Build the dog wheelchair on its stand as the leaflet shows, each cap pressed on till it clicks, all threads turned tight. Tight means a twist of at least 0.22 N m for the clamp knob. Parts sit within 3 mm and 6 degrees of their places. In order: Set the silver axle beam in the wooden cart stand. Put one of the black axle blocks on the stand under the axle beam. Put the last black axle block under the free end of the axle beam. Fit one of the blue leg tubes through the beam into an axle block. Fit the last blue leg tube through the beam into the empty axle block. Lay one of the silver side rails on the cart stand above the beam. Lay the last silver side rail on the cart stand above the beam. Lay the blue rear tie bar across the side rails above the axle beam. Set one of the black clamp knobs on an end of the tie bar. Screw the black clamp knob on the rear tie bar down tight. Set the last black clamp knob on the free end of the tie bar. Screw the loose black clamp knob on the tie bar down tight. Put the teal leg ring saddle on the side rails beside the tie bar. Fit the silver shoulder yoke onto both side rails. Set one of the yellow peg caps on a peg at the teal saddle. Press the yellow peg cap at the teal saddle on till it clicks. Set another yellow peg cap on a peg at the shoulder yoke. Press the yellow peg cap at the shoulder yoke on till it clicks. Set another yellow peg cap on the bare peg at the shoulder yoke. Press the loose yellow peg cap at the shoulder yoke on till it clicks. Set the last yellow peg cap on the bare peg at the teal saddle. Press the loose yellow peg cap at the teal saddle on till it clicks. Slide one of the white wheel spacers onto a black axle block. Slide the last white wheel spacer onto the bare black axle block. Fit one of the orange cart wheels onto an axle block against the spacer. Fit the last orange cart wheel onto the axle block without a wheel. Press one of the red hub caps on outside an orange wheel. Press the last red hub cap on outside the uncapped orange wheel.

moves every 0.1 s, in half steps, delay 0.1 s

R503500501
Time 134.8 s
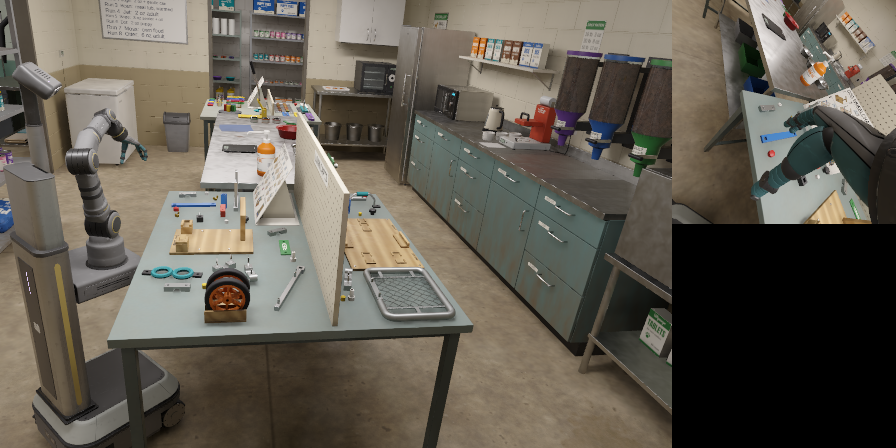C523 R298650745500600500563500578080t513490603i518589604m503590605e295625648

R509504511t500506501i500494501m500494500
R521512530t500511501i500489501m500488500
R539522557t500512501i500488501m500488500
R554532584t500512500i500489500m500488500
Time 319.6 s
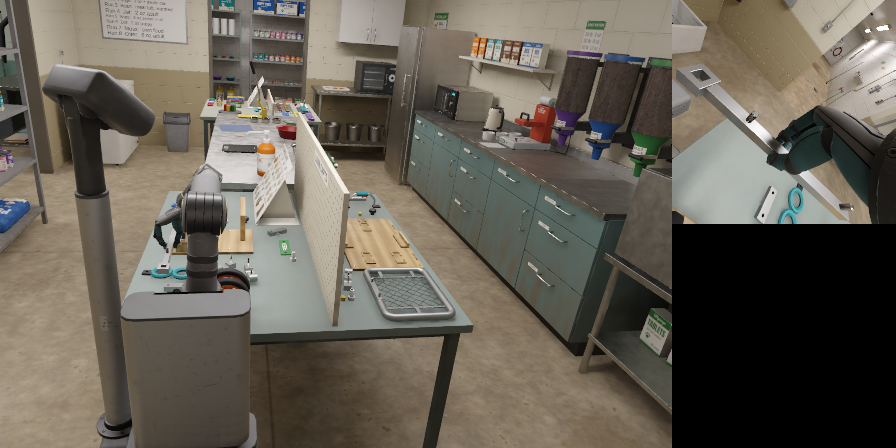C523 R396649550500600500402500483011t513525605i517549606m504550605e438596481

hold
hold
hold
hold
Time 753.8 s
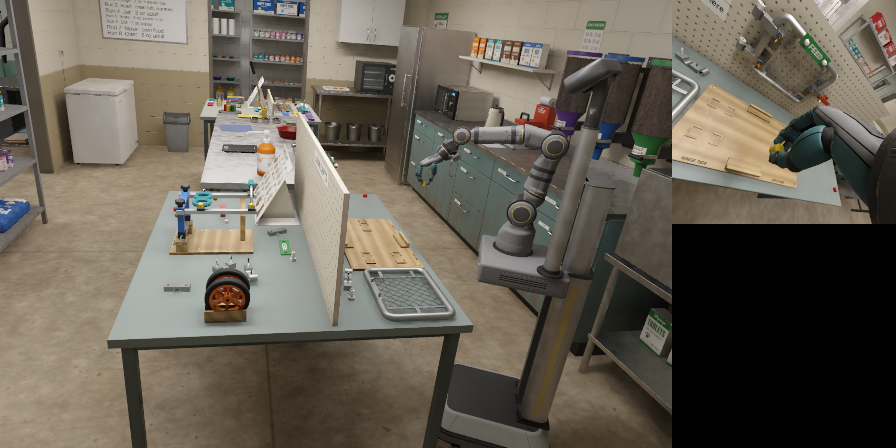C523 R598633680500600500402500521009t512528605i517550605m503550605e699583653

B462562499
B463561498
B464559498
B466556499
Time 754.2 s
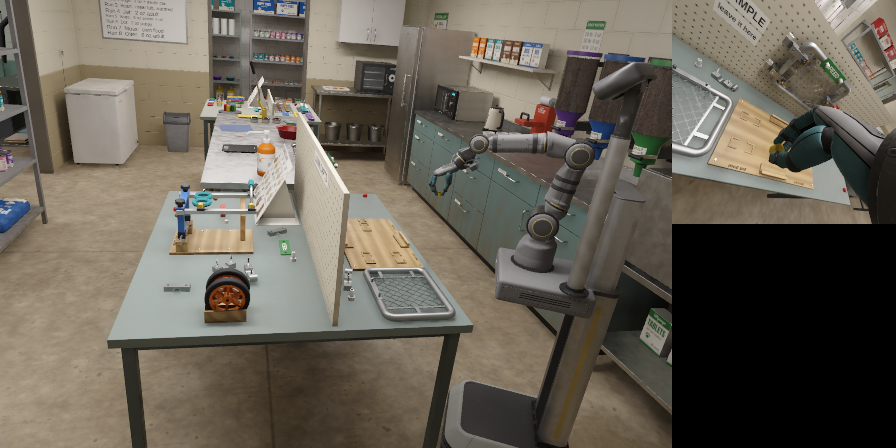C523 R605633655500600500402500521009t512528605i517550605m503550605e704583631

B468553499
B471548499
B474542499
B478536499
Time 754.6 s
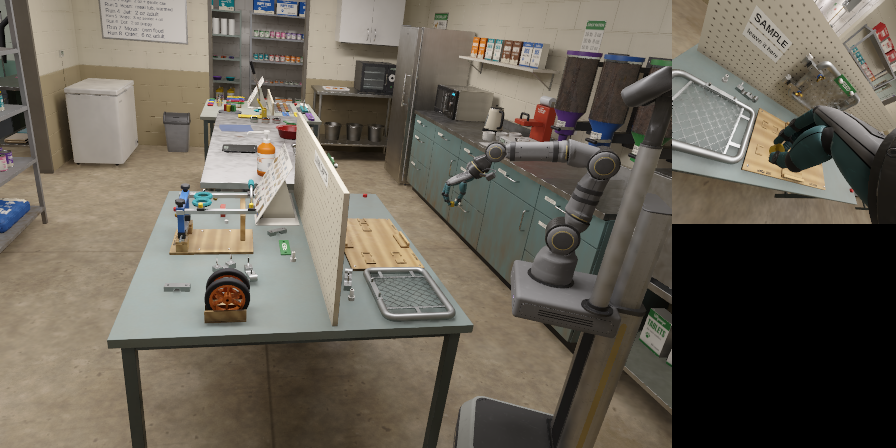C523 R611633628500600500402500521009t512528605i517550605m503550605e712583600

B482529499
B486522499
B491514500
B496507500
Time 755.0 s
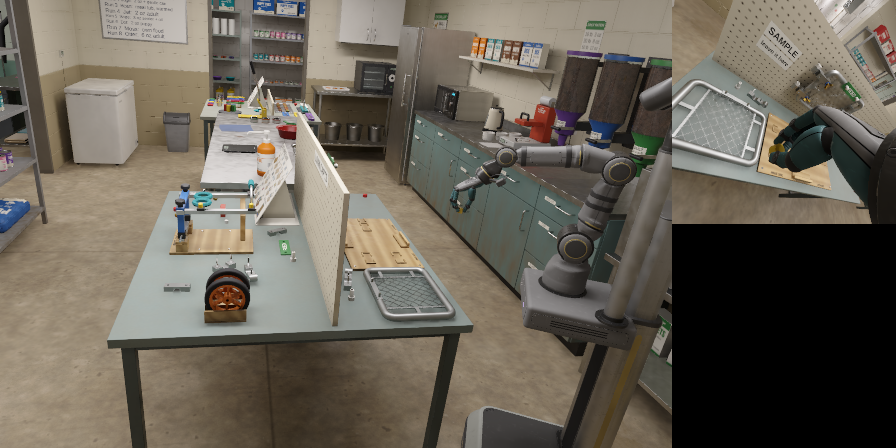C523 R614633617500600500402500522009t512528605i517550605m503550605e714583589

B499505499
B500510497
B500518494
Rt502511496 B500527491
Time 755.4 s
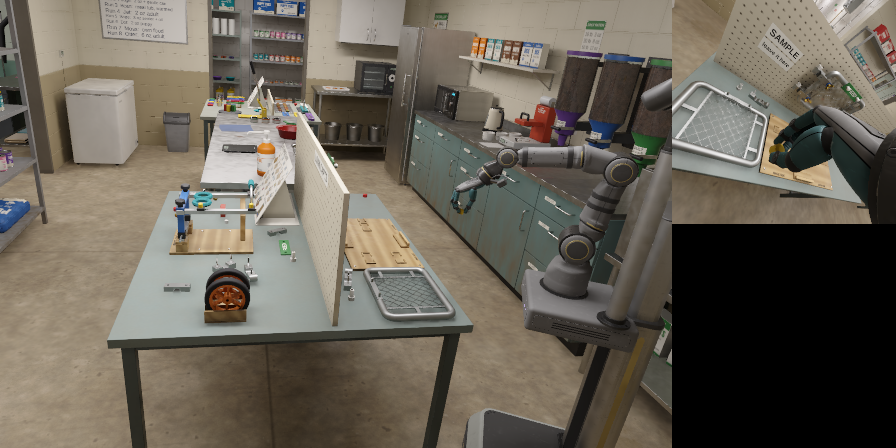C523 R613633615500600500403500522009t512528605i517550605m503550605e713583585

B500536488
B500544486
B500550484
B500556482
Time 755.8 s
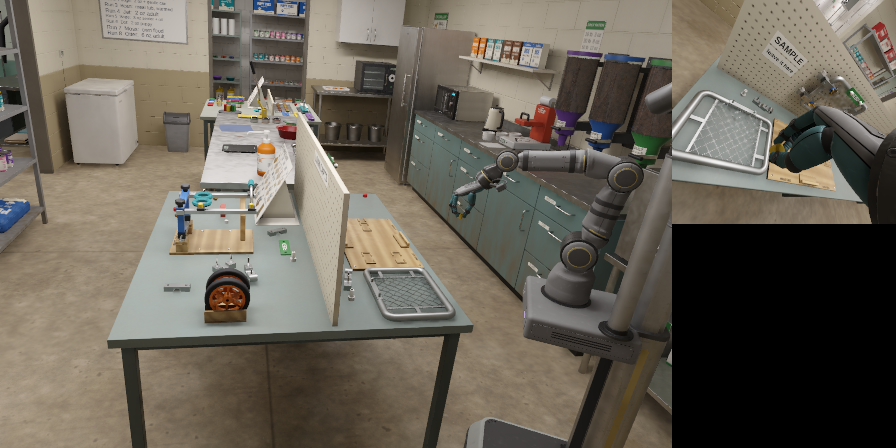C523 R610633604500600500403500526008t512528604i517550605m503550605e709583574

B501562480
B501566478
B501569477
B500572477
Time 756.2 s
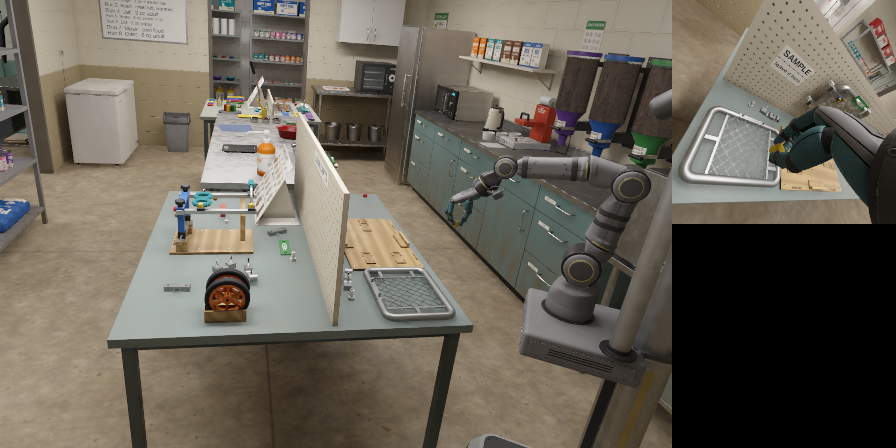C523 R601633583500600500405500532008t512528604i517550605m503550605e697583544

B500574476
B499575478
B500574477
B501572477
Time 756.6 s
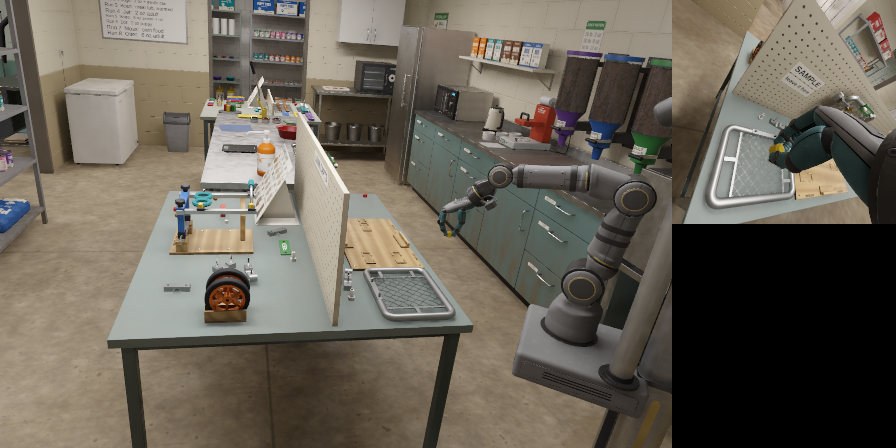C523 R588634561501600500408501538008t512528604i517550605m503550605e683583517

B501567477
B501563478
B501559480
B501554482
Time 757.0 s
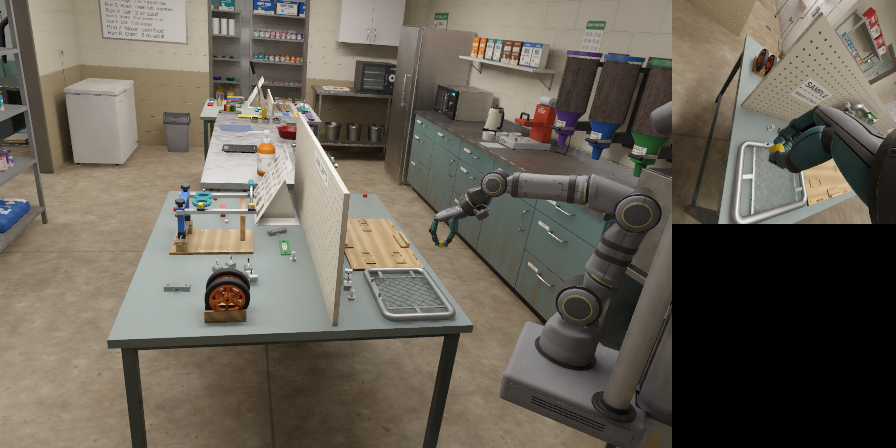C523 R581633546500600500410500544008t512528604i517550605m503550605e674583498

B500547484
B500540487
B500532490
B500524492
